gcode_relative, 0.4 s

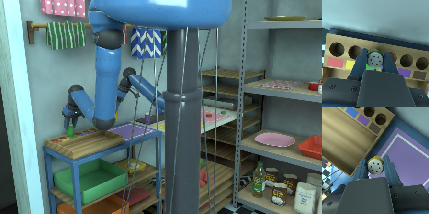R 440 -80 890, 30 30 -91, 70 -71 0, 34. L 561 136 824, 42 0 -91, -1 -100 0, 34. Base. Camera -889 970 1323, 66 -71 -24, -74 -68 -1

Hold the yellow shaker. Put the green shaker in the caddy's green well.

T1 G91 G1 X0.0 Y0.0 Z0.0 A0.0 B0.0 C0.0 S0.0
T2 G91 G1 X0.3 Y0.1 Z-13.8 A0.0 B0.0 C0.0 S0.0
